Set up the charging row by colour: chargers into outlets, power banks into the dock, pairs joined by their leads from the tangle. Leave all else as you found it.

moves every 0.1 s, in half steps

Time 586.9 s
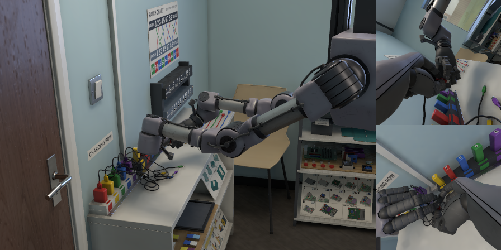C520 R477665657463537415424541550001t516535608i522557610m505543573r489540564l473538559e585624646 L474661657492568573452561437000t522451619i522436626m505434625r489467567l474468561e531625567

Rt500505498i499494497m500500497r500500497l500500497
Rm500500497r500500497
Rm500500497r500500497l500500498
Rm500500497l500500498
Rm500500497r500501497l500500498 Lt499521504i500498500
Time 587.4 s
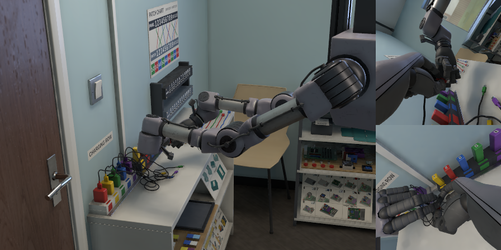C520 R477665657463537415424541551000t515535608i522557610m505543568r489540560l473538555e585624646 L474661657492568573452561437000t522451619i522436626m505434625r489467567l474468561e531625567

Rm500500497l500500498 Lt499537504i500496500
Lt500538504
Ri500493496m500500497r500501498l500501498 Lt498521503
Rt501504499l500501498 Lt499496501i500501500
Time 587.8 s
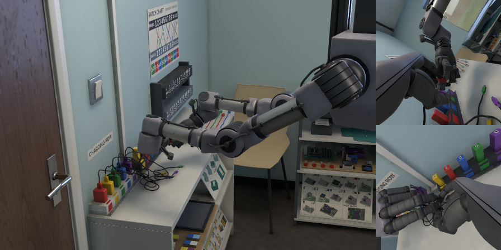C520 R477664657463537415424541550000t515536608i522556610m505544565r488542558l473538553e585624645 L474661657492568573452561437037t521485624i522433626m505434625r489467567l474468561e531625567

Rm500501498r500501498 Lt499488501
Rr500501499l500501499 Lt500490501
Lt500494500
hold
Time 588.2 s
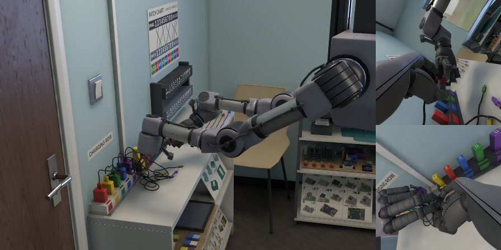C520 R478665657463537415424541550000t515535608i522556610m505544563r488543556l472540551e585624645 L474661657492568573452561437024t521473625i522434626m505434625r489467567l474468561e531625567

hold
L504500502493488500500
L508498505484474501500
L513498506482468502500
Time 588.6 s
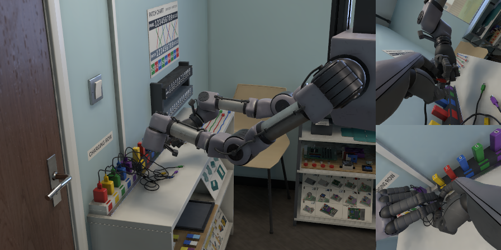C520 R477665657463537415424541550000t515535608i522555610m505544563r488543556l472540551e585624646 L475661657484573566460556428023t521472624i522434626m505434625r489467567l474468561e537631567

L511496507482466502500
L508496505482466502500
L508496505482466504500
L509498506482466504500
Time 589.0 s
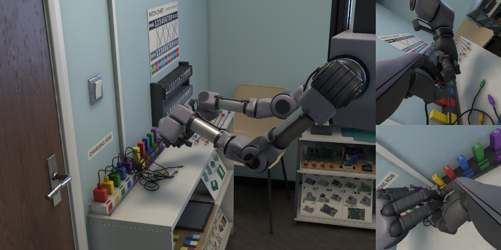C520 R477665657463537415424541550000t514535608i522555610m505544563r488543556l472540551e585624646 L476660657468580550478545413023t521472624i522434626m505434625r489467567l474468561e550639571

L509498506482468502500
L505496504489480502500
L502498503494492501500
hold
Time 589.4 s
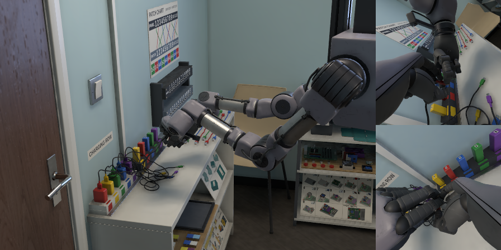C520 R478665657463537415424541550000t514535608i522555610m505544563r488543556l472540551e585624646 L477660658462583540489539409023t521472624i522434626m505434625r489467567l474468561e558640576

hold
hold
Rt503505499l500501499 Lt500494501i499506500
Lt500486499i498523491
R500500500 Li498523491
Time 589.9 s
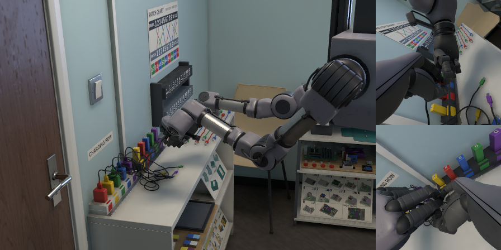C520 R478665657463537415424541550000t515535608i522555610m505544563r488543556l472540551e585624646 L477660658462583540489539408018t521469625i522438626m505434625r489467567l474468561e558640576

Li499519490
Lt502491498i499521487
Lt503485496i499521487
Lt504478493i499521487
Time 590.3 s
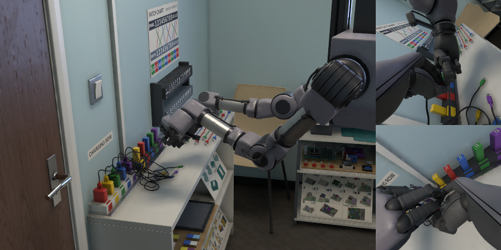C520 R478665657463537415424541550000t515535609i522555610m505544563r488543556l472541550e585624645 L477660658462583540489539408009t520465625i521449621m505434625r489468567l474468561e558640576

Lt504472490i498521487
Lt505468486
Lt505464482
hold
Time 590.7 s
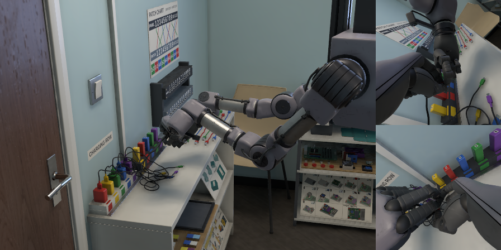C520 R478665657463537415424541550000t515535609i522555610m505544563r488543556l472541550e585624645 L477660658462583540489539408006t521462625i521447622m505434625r489468567l474468561e558640576

hold
Rt502503499i500497499
Rt500500501i500499500
Rt500499500i500501500
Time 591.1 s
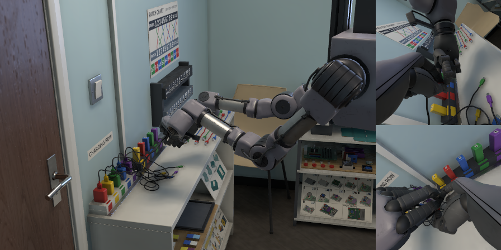C520 R478665657463537415424541550001t514534609i522556610m505544563r488543556l472541550e585624646 L477660658462583540489538408006t521461625i521447622m505434625r489468567l474468561e558640576

L500500500
Rt500499499i500501499
Rt500499500i500501500
Rt501495500i501505500m500500501
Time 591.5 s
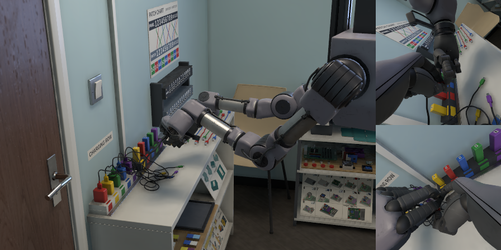C520 R478665657463537415424541550003t514533609i522557610m505544563r488543556l472541550e585624646 L477660658462583540489539408006t521461625i521447622m505434625r489468567l474468561e558640576

Rt501493499i501508499m500499505r500498505l500499504
Ri500506499m500498507r500497506
Rt500499500i500502500m500499507r500497507l500499504
Rt501502500m500500506r500499505l500499504
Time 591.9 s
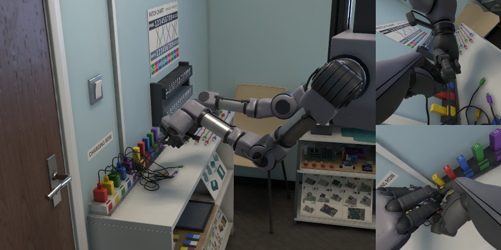C520 R478665657463537415424541550012t515526608i522564609m505543569r489540561l472540554e585624646 L477660658462583540489539408006t522461625i521447622m505434625r489468567l474468561e558640576

Rm500501504r500500504l500499504
R501502502l500499504
R505504504t500501500l500499502
R511506510
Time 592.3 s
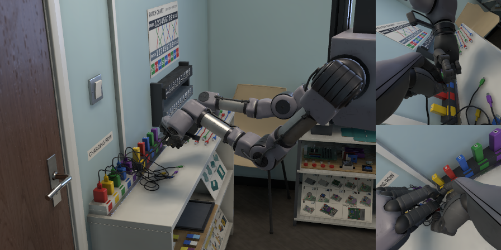C520 R478665657463537415424541550010t516529608i522564610m505544574r489540566l473538559e585624646 L477660658462583540489539408006t522461625i521447622m505434625r489468567l474468561e558640576

R517510515
R524512527
R533512541
R530508536
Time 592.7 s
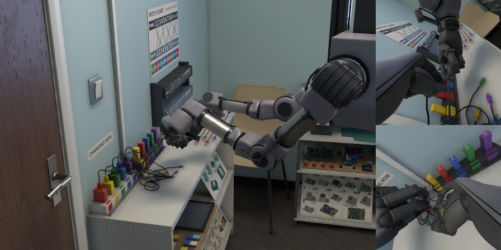C520 R482667662463537415424541551010t516529608i522564610m505544574r489540566l473538559e588627648 L477660658462583540489539408006t522461625i521447622m505434625r489468567l474468561e558640576

R517506520
hold
hold
L500500500
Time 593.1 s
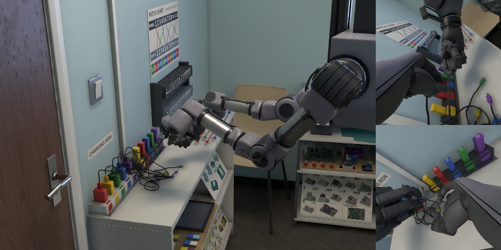C520 R485668665463537415424541550010t516529608i522564610m505544574r489540566l473538559e590628650 L477660658462583540489539408006t522461625i521447622m505434625r489468567l474468561e558640576

hold
R494492499504498500500 L496498498502506499500
R488482496511498498500 L491492496501512494500
R480474491512498497500 L484488493502518492500
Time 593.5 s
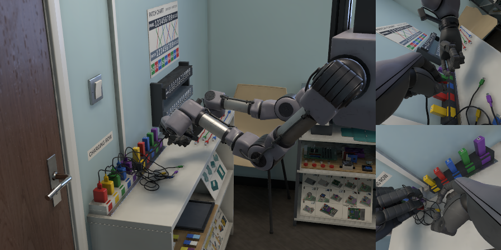C520 R484667665464539415424540551010t516529608i522564610m505544574r489540566l473538559e589627649 L477660658464583541486539409006t522461625i521447622m505434625r489467567l474468561e555639575

R479474489512496497500 L484488493502518492500
R481474493514496496500 L484490493502518492500
R482472495514496496500 L485490495502520492500
R485480495511498498500 L488492496501514494500
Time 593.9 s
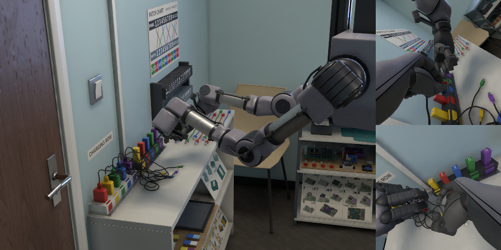C520 R480661664467549419424537553010t516529608i522564610m505544574r489540566l473538559e585623647 L473657657476585547476541412006t522461625i521447622m505434625r489467567l474468561e545634573

L494496499501506497500
hold
L503500501
R499500498
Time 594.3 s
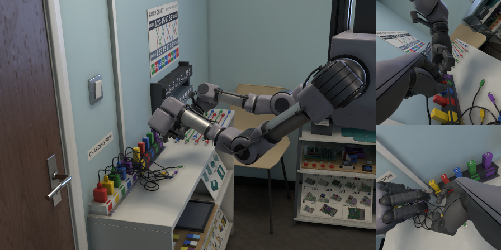C520 R479660663468551420424536554010t516529608i522564610m505544574r489540566l473538559e584622646 L473657656478585548474542413006t522461625i521447622m505434625r489467567l474468561e543633572

hold
R496502490499502498500
R492504479497504495500
R485506469497504495500
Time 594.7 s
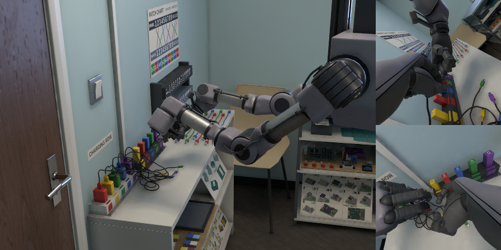C520 R478660661467551420425537554010t516529608i522564610m505544574r489540566l473538559e583622645 L473657656478585548474542413006t522461625i521447622m505434625r489467567l474468561e543633572

R481506470498502497500
R484508475
R488506481
R493504488
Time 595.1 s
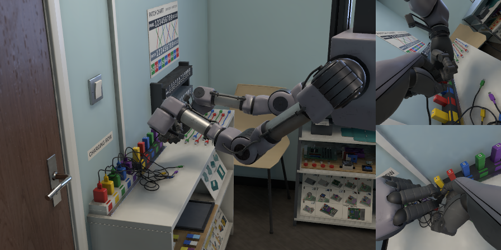C520 R475662656468550420426539555010t516529608i522564610m505544574r489540566l473538559e581620642 L473657656478585548474542413006t522461625i521447622m505434625r489467567l474468561e543633572

hold
hold
hold
Rt500501500i500498500
Rt500504500i500495500
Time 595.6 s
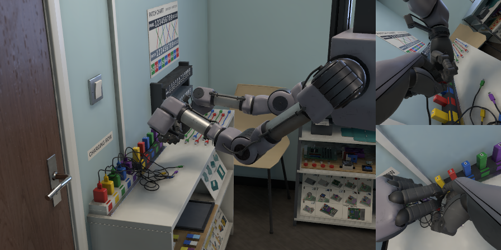C520 R474662655467550420426539555009t516530608i522563610m505544574r489540566l473538559e581620642 L473657656478585548474542413006t522461625i521447622m505434625r489467567l474468561e543633572

Rt500504500i500495500
Rt500504500i500495500
Rt500503500i500495500
Ri500495500
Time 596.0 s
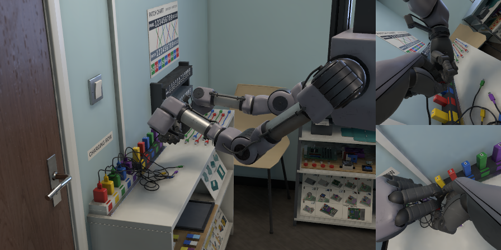C520 R474662655467550420426539555002t516534609i522557611m505544574r489540566l473538559e581620642 L473657656478585548474542413006t522461625i521447622m505434625r489467567l474468561e543633572

Rt500498500i500494499
Rt500500499i500498498
Rt501503498i500496497m500500499r500500499l500500499
Rt501506497i500495496m500500497r500500497l500500497
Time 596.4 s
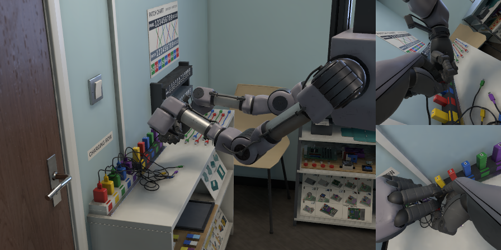C520 R474662655467550420426539555002t516533608i522556610m505544574r489540566l473538559e581620642 L473657656478585548474542413006t523461625i521447622m505434625r489467567l474468561e543633572

Rt501505498
Rt500505499i499494497m500500497r500500497l500500498
Rm500500497r500500497l500500498 Lt497496498
Rm500500497l500500498 Lt495493496
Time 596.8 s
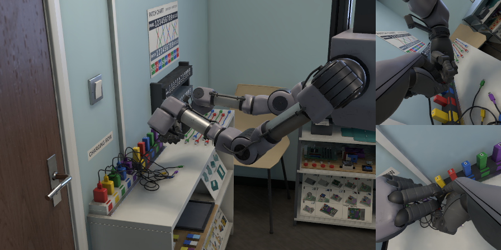C520 R474662655468550420426539555000t515535608i522556610m505544569r489540561l473538555e581620642 L473657656478585548474542413008t523465625i521450620m505434625r489467567l474468561e543633572

Rm500500497r500500497l500500498 Lt494488495
Ri499493496m500500497l500501498 Lt495478491
Rt501505498m500500497r500501497l500501498 Lt493490495i500497502
Rm500500497l500501498 Lt493503496i502484504
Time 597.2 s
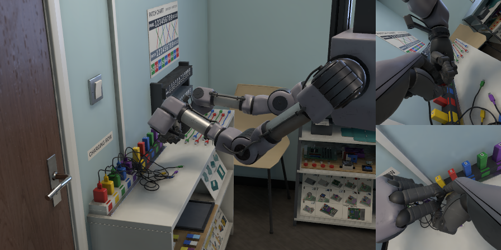C520 R474662655467550420426539555000t515535608i522556610m505544566r489540558l473539553e581620642 L473657656478585548474542413009t519466625i521451620m505434625r489467567l474468561e543633572

R503500501r500501498l500501498 Lt494511496
Rm500501498r500501499 Lt500518498i501487501
Rr500501499l500501499 Lt505510502i501490501
Rr500502499 Lt506500503i500496501
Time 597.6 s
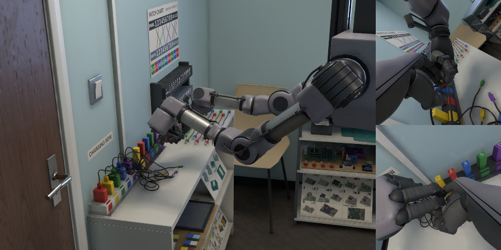C520 R475662655467550420426539555000t515535608i522555610m505545563r488542556l472540551e581620642 L473657656478585548474542413032t517480622i522432624m505434625r489467567l474468561e543633572

Rt502505498 Lt505493503i500500502
hold
Li500502501
Lt500498500
hold
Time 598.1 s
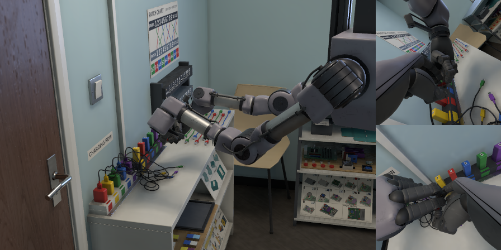C520 R475662655467550420426539555000t515535608i522555610m505545563r488543556l472540551e581620642 L473657656478585548474542413024t521473625i522434626m505434625r489467567l474468561e543633572

hold
L502492496
L505484490503498501500
L509486485509490504500
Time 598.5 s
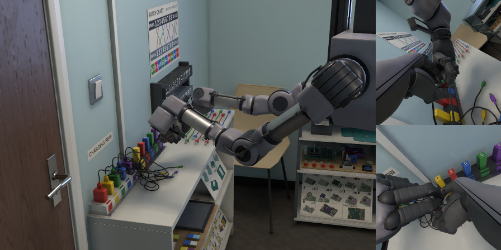C520 R474662655467550420426539555000t515535608i522555610m505545563r488543556l472540551e581620642 L473654655477584549475543413023t521472625i522434626m505434625r489467567l474468561e544634572

L513490483518478505500
L518492484522472505500
L518492484523472507500
L515490483521472508500
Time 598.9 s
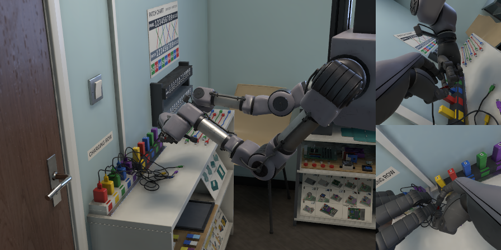C520 R475662655468550420426539555000t515535608i522555610m505545563r488543556l472540551e581620642 L476652652463575555489555418023t521472625i522434626m505434625r489467567l474468561e556644567

L514490484521474508500
L508494490515484505500
hold
L497500499500498500500
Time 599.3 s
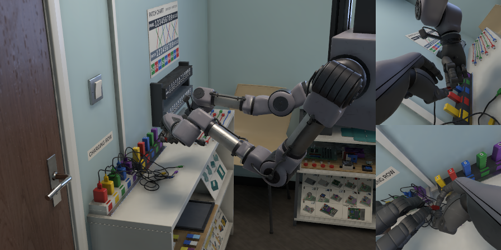C520 R475662655467550420426539555000t515535608i522555610m505545563r488543556l472540551e581620642 L477651650455569557495562422023t521472625i522434626m505434625r489467567l474468561e564649566

L498500501
hold
L501502502
L495506508497500499500
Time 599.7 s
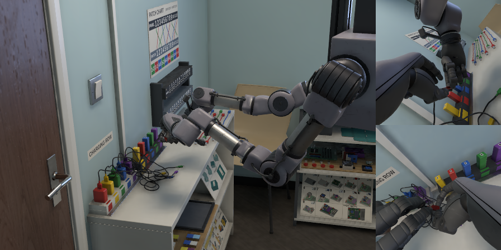C520 R475662655467550420426539555000t515535608i522555610m505545563r488543556l472540551e581620642 L477651650455569557496562421023t521472625i522434626m505434625r489467567l474468561e564649566

L491512513493500497500
L489516516491502496500
L489516516491502496500
L486516516491500496500
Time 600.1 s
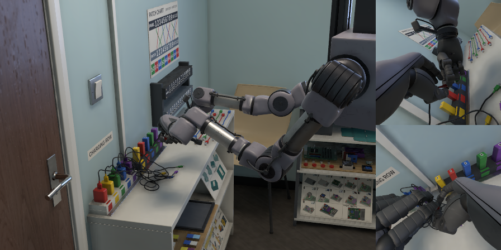C520 R475662655467550420426539555000t515535608i522555610m505545563r488543556l472540551e581620642 L475654653458573553496557418023t521472625i522434626m505434625r489467567l474468561e562646569

L488516515492500498500
L494508509494500499500
hold
hold
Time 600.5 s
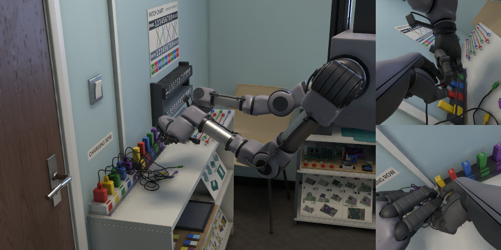C520 R475662655467550420426539555000t515535608i522555610m505545563r488543556l472540551e581620642 L474656655458576550497554416023t521472625i522434626m505434625r489467567l474468561e560644571

Lt500494500i499507500
Lt500485499i498523491
Li498522491
Li499516492
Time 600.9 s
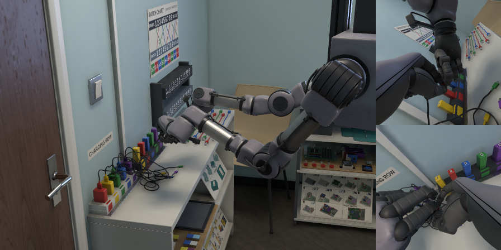C520 R475662655467550420426539555000t515535608i522555610m505545563r488543556l472540551e581620642 L474656655458576550497554416009t520465625i521448621m505434625r489467567l474468561e560644571

Lt502487497i499520488
Lt502481494i498521487
Lt503474491
L500502500t504468486
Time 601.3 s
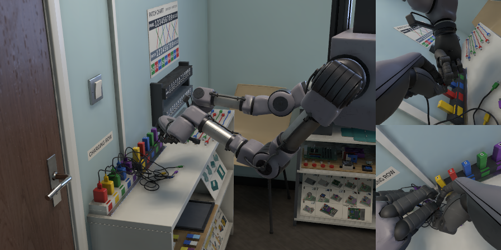C520 R475662655468550420426539555000t515535608i522555610m505545563r488543556l472540551e581620642 L474656655458576550497554416008t520465626i521450621m505434625r489467567l474468561e560644571

Lt505464482
Lt505462479
L500500500
hold
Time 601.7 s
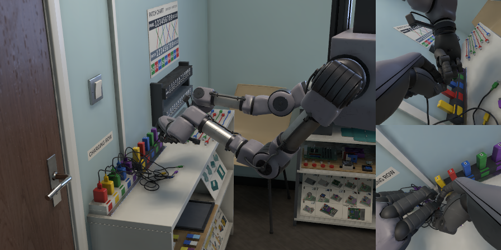C520 R475662655467550420426539555000t515535608i522555610m505545563r488543556l472540551e581620642 L474656655458576550497554416006t521461625i521447622m505434625r489467567l474468561e560644571

Rt502504498i500496498r500500501
Rt501502499i500497499m500500501r500499501l500500501
Rt500501500i500499500
Rt500500501i500500499m500500499r500500499l500500499
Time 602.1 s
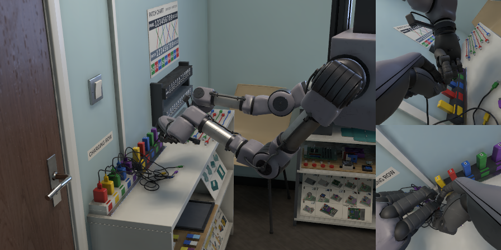C520 R475662655467550420426539555001t515535608i522556611m505545564r488542557l472540552e581620642 L474656655458576550497554416005t521461624i521447622m505434625r489467567l474468561e560644571

Rt500499500i500500499m500500499l500500499
Ri500501499
Rt500499500
Rt500497500i500503500
